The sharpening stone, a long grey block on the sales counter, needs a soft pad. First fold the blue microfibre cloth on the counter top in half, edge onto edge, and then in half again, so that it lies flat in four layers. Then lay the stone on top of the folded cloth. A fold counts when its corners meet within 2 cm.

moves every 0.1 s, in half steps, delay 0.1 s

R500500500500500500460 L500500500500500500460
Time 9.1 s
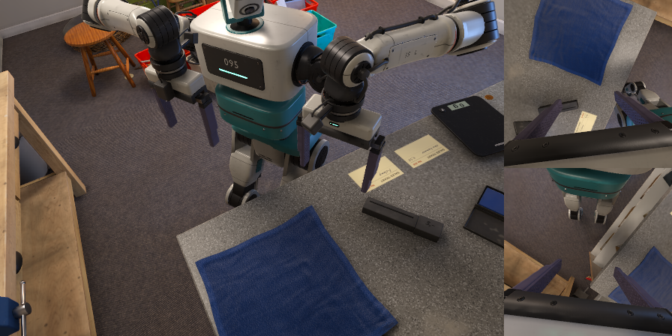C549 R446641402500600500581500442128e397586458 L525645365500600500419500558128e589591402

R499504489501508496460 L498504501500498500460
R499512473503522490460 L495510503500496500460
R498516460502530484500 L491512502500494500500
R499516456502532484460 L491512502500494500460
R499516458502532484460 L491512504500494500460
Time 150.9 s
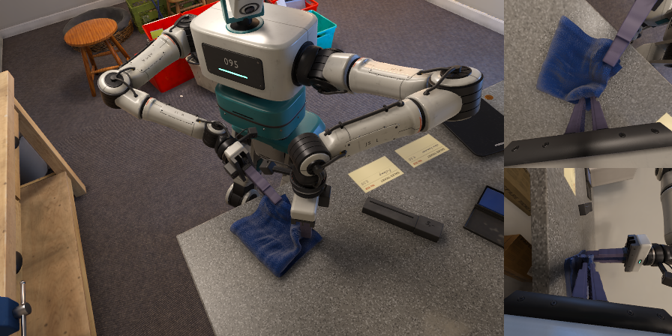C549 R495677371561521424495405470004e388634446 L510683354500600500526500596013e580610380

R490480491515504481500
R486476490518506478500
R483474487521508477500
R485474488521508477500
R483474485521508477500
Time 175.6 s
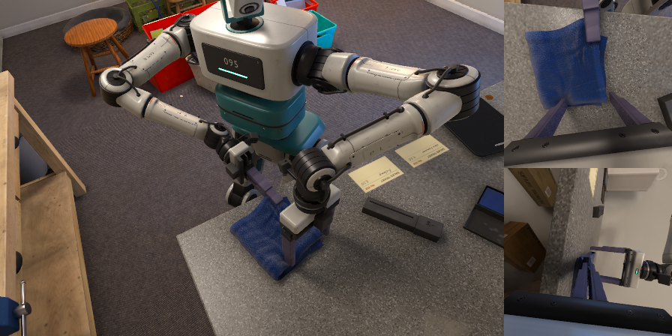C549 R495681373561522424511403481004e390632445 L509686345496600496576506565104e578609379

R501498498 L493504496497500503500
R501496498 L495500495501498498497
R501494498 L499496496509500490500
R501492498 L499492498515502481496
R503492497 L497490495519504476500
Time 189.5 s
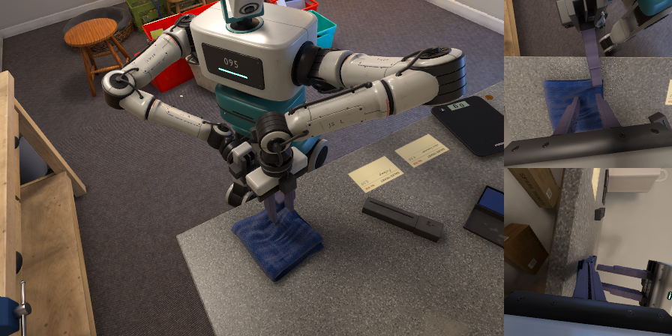C549 R497683375561522424511402481002e391633444 L495679365501600500582500557040e568598377

L500526500
L503522497
L506514491
L510506486
L514502479
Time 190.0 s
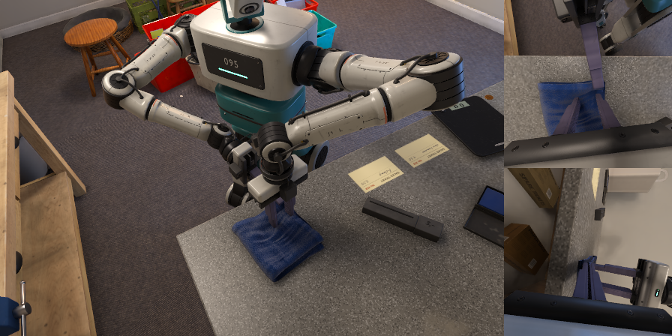C549 R497683375561522424511402481002e391633444 L495684364500600500582500557040e567600376

L515502473
L517502474
L517500474
L518500472
L518502472
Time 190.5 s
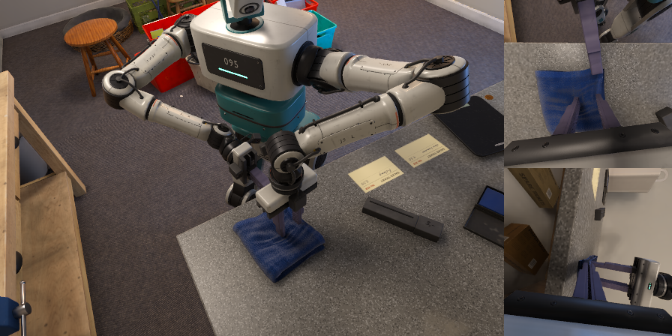C549 R497683375561522424511402481002e391634444 L500684357500600500582500557040e571602377

L517502474
L517500474
L517500475
L513502481
L507502489
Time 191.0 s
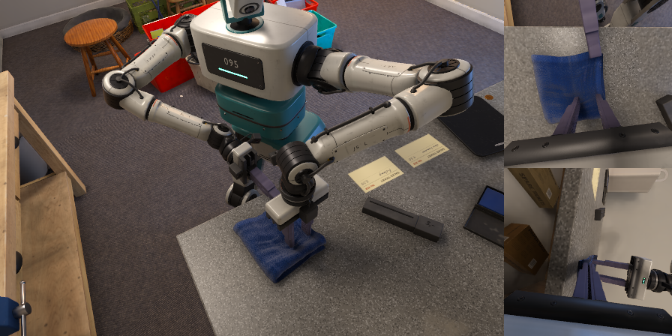C549 R497683375561522424511402481002e391634444 L505684350500600500582500557040e573604377

hold
hold
R503498497502500501513
R503494495 L501504498
R501490496
R500488500
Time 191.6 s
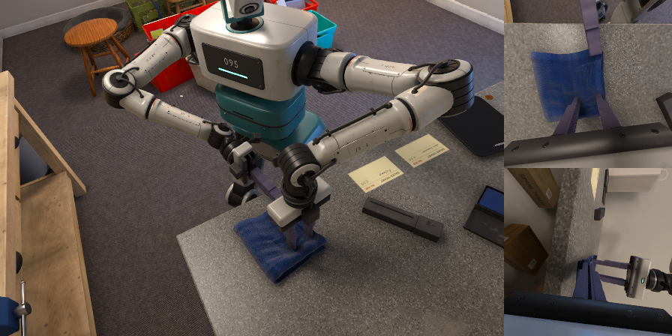C549 R497683374561523424511403480002e392632443 L505685349500600500582500557040e574605377

R499488502
R499488502 L500502500
R496492507
R493496513
R489498518e482506512
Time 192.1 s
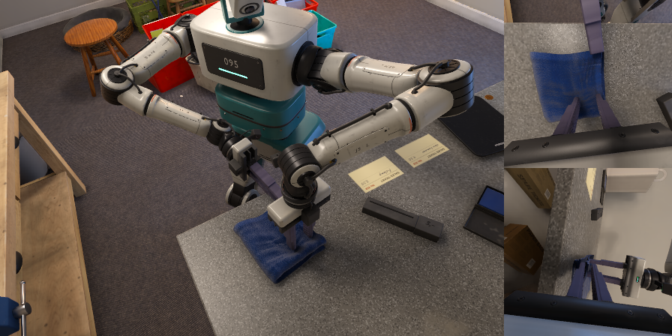C549 R497680375561523424511403480015e391629444 L505685349500600500582500557040e574605377

R488500522e480506513
R483498525
R480496530
R474492537
R473488538
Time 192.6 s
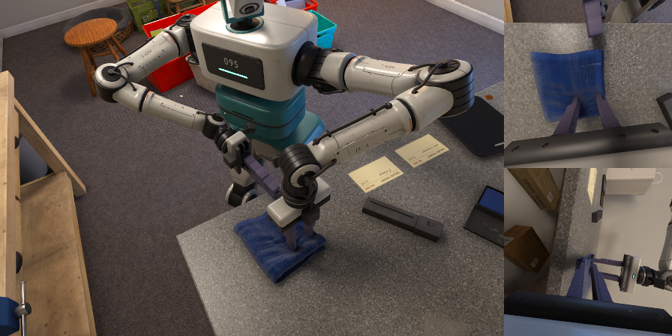C549 R493679382561523424511403480015e386630448 L505685349500600500582500557040e574605377

R483490525
hold
hold
hold
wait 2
R500502500
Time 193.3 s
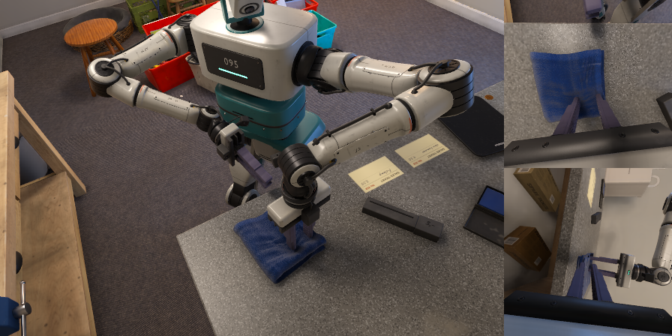C549 R489677387561523424511403480015e382628451 L505685349500600500582500557040e574605377

hold
R501502498
hold
hold
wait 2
Le495480505
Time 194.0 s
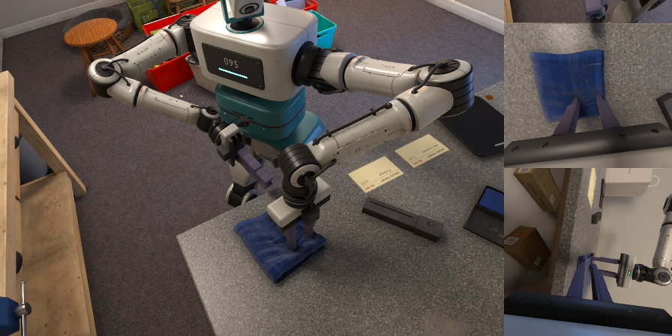C549 R489677387561523424511403480015e382628451 L505685349500600500582500557040e574605377

L498502499e485462509
Le482456512
Le482456514
Le479454515
R498498501500500500534 L500492500500500500527e483460516
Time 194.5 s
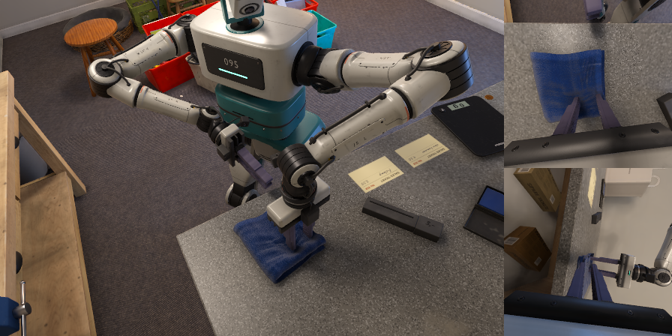C549 R489677387561523424511403480015e382628451 L505685349500600500582500557040e570596380

R492494506 L500468500e496472515
R484490512 L504442501e509482519
R479484517 L512418501e520484526
R474482520 L531416506500496500500e535490532
R476486519 L565438511500486500500e562510541
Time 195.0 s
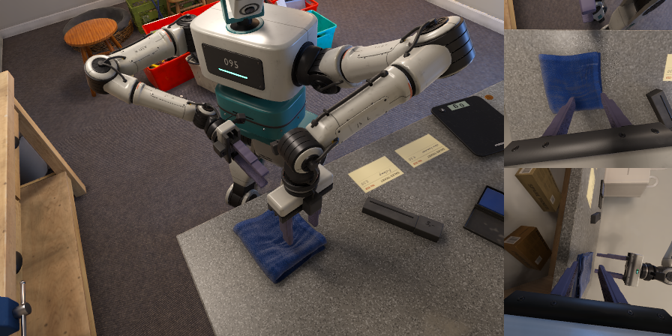C549 R486675390561523424511403480049e379626454 L506673350500600500582500557067e570588385

R482488514 L591466516500480500500
R487490511 L597484517501480498500
R485492509 L595492517501482498500e569552543
R485492510 L593494516501482498500e553522557
R485490510 L594494519503482497500e541498571
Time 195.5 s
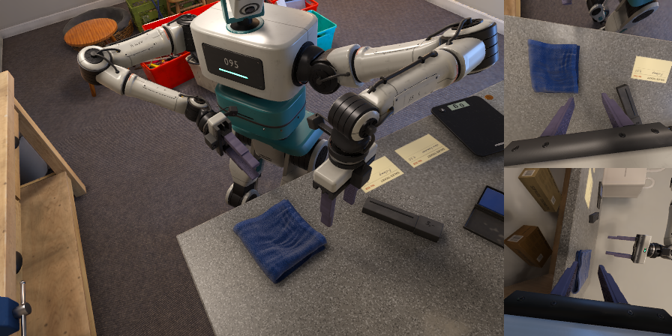C549 R481672394561523424511403480049e374623460 L529663353499600499572501569067e591598398

R485490510 L601492518501480496500e535490580
R485492509 L607492518501480496500e529486584
R485490509 L605498519501480496500e520486580
R484488512 L597506517501478498500e514490572
R482488514 L571522513501484498500
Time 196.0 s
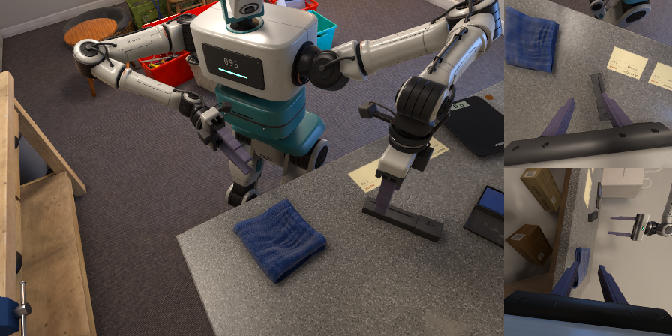C549 R476669396561523424511403480049e370620466 L556661359499600500558500581067e600597420

R482490512 L542538507
R488494507 L518532503
R495498503 L506512502
L502502501
hold
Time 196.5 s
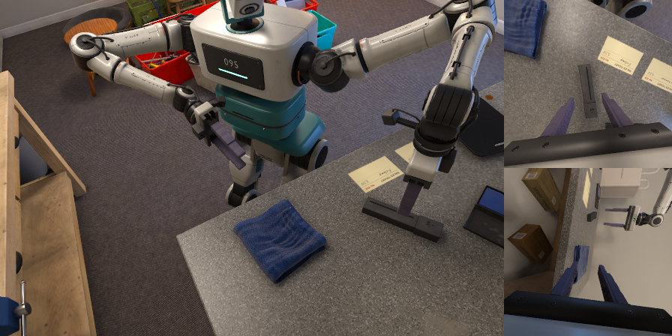C549 R473667399561523424511403480049e368618471 L566667360499600500552500585067e602597427

hold
L502518501500502500500
L504544501500504500500
L504562501500504500500
L502568501500504500500
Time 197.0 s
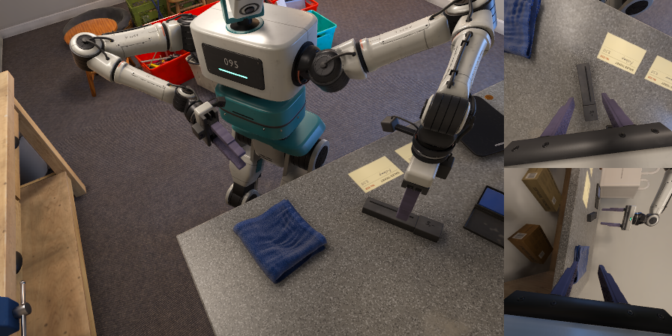C549 R473667399561523424511403480049e368618471 L567674361500600500554500584067e602598427

L499560502
L499548502
L502528501
L500510500
hold
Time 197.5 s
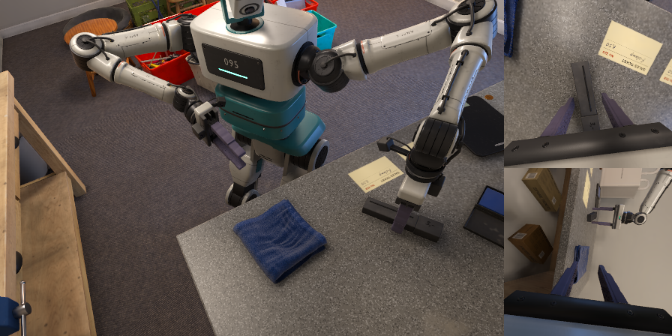C549 R473667399561523424511403480049e368618471 L567687361500600500555500584067e603601424

L500500500500500500460
L500500500500500500460
L500500500500500500460
hold
L500500500500500500460
L502500501500500500463
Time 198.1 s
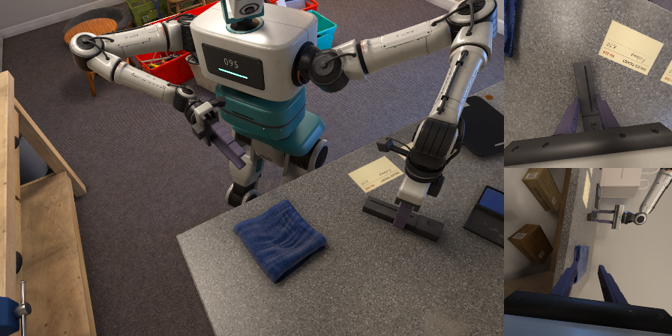C549 R473667399561523424511403480049e368618471 L567687361500600500555500584037e603601424

hold
L500494500
L500486500
L498470499
L494456498
L486446498
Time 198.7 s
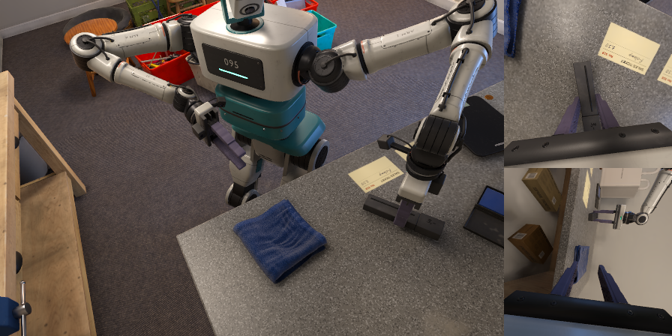C549 R473667399561523424511403480049e368618471 L567684361500600500555500584037e603600425

L480442497
L470448496
L460460496
L468476498
hold
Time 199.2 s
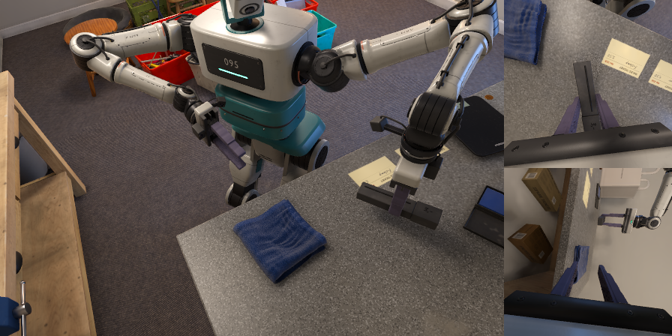C549 R473667399561523424511403480049e368618471 L562671360500600500555500584037e602599422

L498498499500500500500
L500498500
hold
L482496499500498500500
L458494495500494500500e491498471
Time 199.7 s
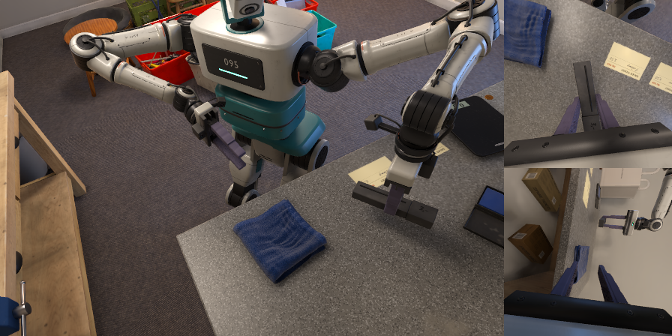C549 R473667399561523424511403480049e368618471 L559669360500600500555500584037e602599421

L432494492500490500500e485502448
L414494490500488500500e481512431
L414494490499486502500e474518425
L418494491499488502500e473518431
L422492492499488502500e465504437
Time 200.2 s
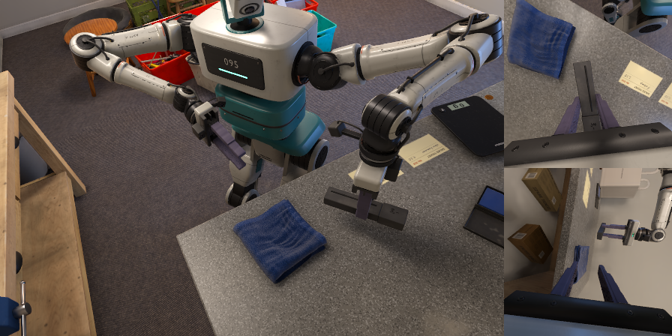C549 R473667399561523424511403480049e368618471 L542668358501600500548499588037e597602406

L422492490499488502500e452466454
L418492489499488502500e439438465
L410490489499488502500e426432468
L404490489498486501500
L402494488498484501500
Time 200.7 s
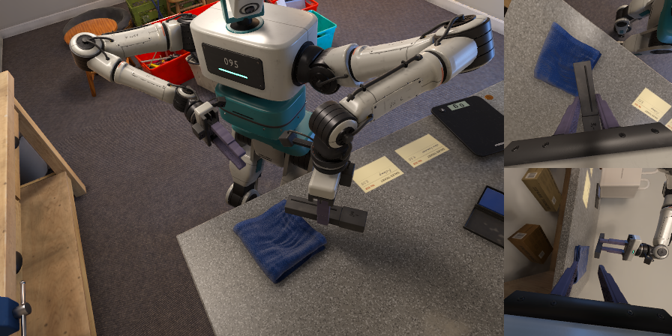C549 R473667399561523424511403480049e368618471 L518667355501600501535499594037e581591392

L406496488499484502500
L424510490499488504500
L446526492e456504472
L469536494e480524468
L488538497e494526476
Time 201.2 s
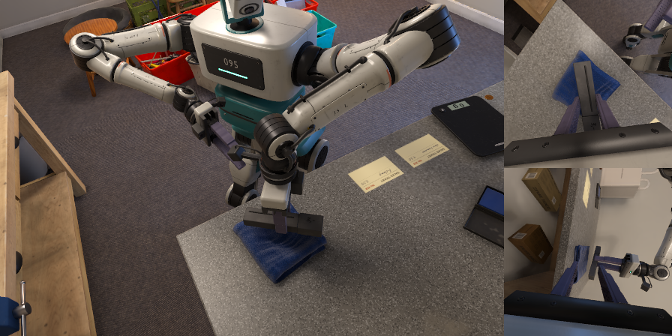C549 R473667399561523424511403480049e368618471 L495670353501600501524499597037e561583384

L498532499e499516487
L500522500
L500518500
L500518500
L502518501
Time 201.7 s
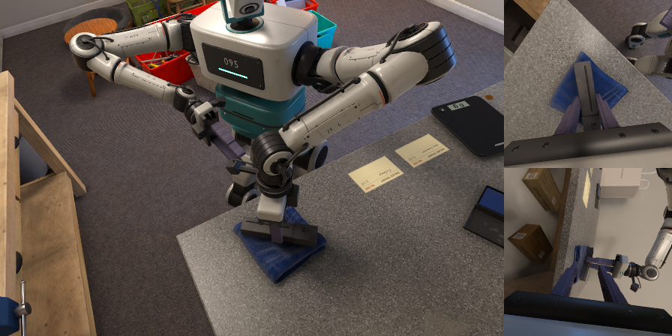C549 R473667399561523424511403480049e368618471 L494679352500600500524500597037e560588380

L500516500
L500510500
hold
hold
L500498500
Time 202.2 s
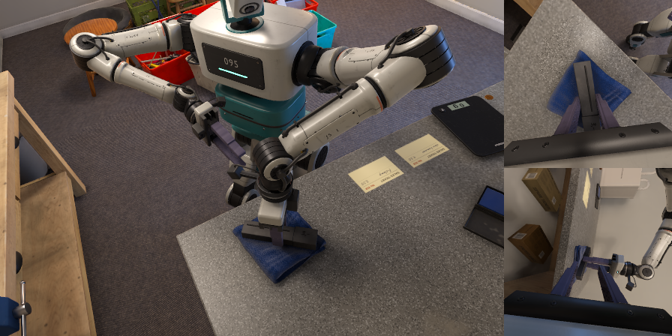C549 R473667399561523424511403480049e368618471 L494682352500600500524500597037e559588379

hold
hold
hold
L500498500
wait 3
L500502500500500500524
L500504500
L500506500
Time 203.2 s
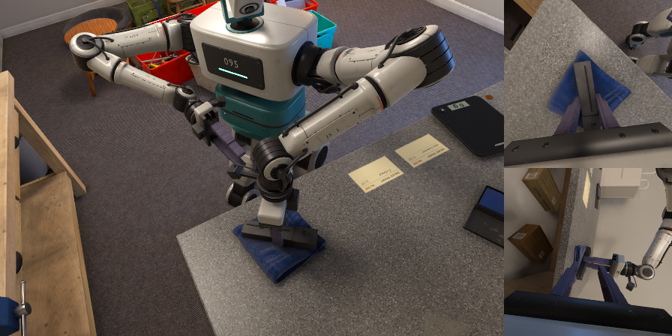C549 R473667399561523424511403480049e368618471 L494682352500600500524500597037e559588379

hold
hold
hold
hold
hold
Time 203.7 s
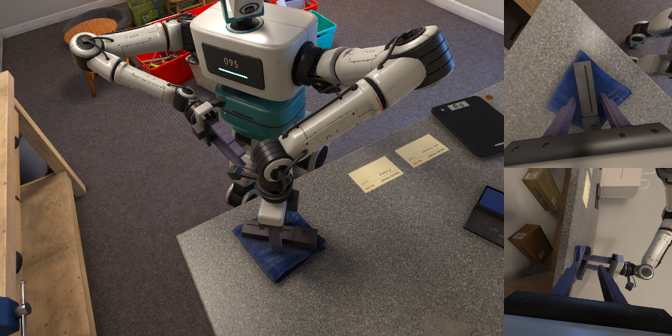C549 R473667399561523424511403480049e368618471 L494683352500600500524500597061e559589378

L500498500
L500486500
L500468500
L502448501
L506434502
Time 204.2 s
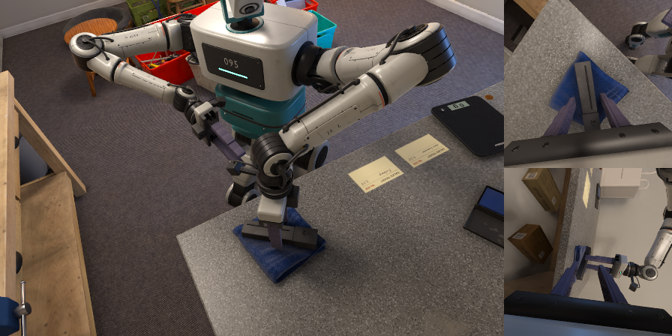C549 R473667399561523424511403480049e368618471 L494679352500600500524500597061e560588379

L518430503
L532430502
L551434503
L569438506
L575442507
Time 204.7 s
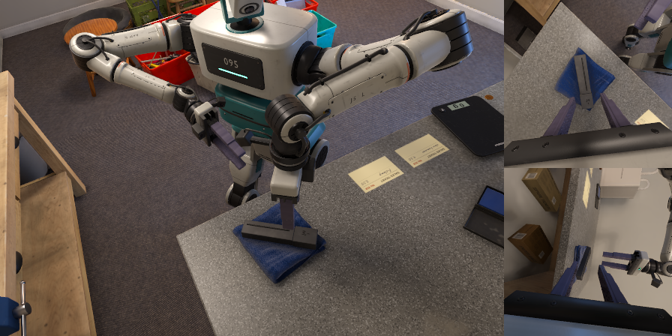C549 R473667399561523424511403480049e368618471 L503659353499600500524500597061e569586386

L573446507
L562454506
L550464505
L531480502
L513494499
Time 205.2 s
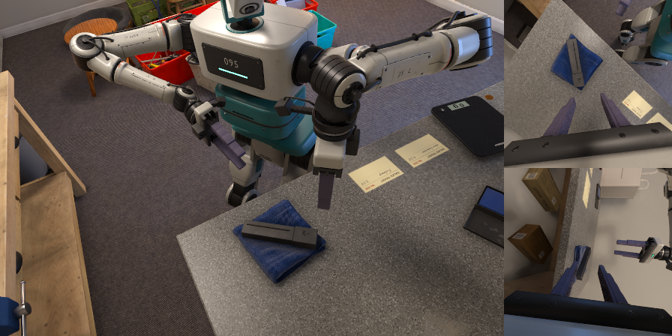C549 R473667399561523424511403480049e368618471 L519646355499600500524500597061e583592393

hold
L500500500
hold
hold
hold
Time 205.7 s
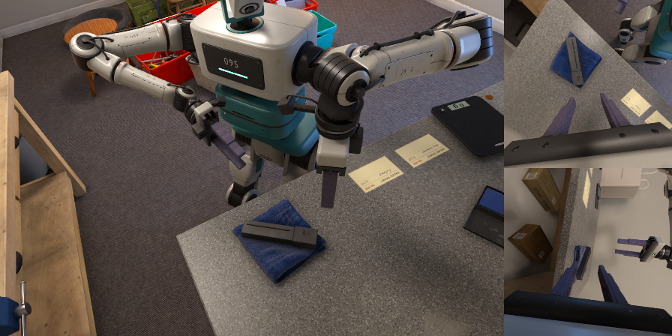C549 R473667399561523424511403480049e368618471 L521646355500600500524500597061e583592394

hold
hold
hold
hold
hold
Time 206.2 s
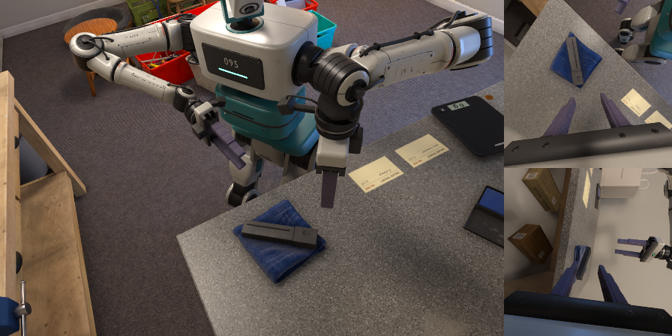C549 R473667399561523424511403480049e368618471 L521646355500600500524500597061e583592394

done
